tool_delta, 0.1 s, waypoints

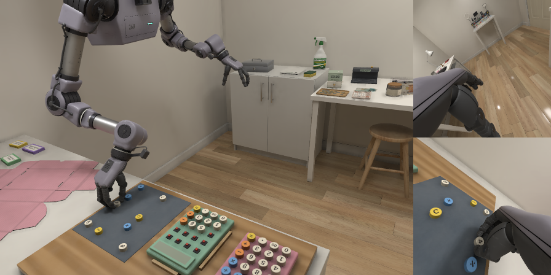R -329 551 755, 0 100 0, -66 0 -75, 16, tips 15 30 125, 22 62 126, 5 61 126, -11 40 66, -27 38 59. L 112 386 1453, 0 100 0, -92 0 40, 96, tips 15 12 123, 26 -105 124, 5 -106 125, -16 -106 122, -40 -102 103. Base. Camera 588, -3 42 91, 100 8 0

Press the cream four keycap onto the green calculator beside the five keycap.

R501500501500500500485t500504500i500498499m500499499r500500500l500500500 L500500499 B500500500
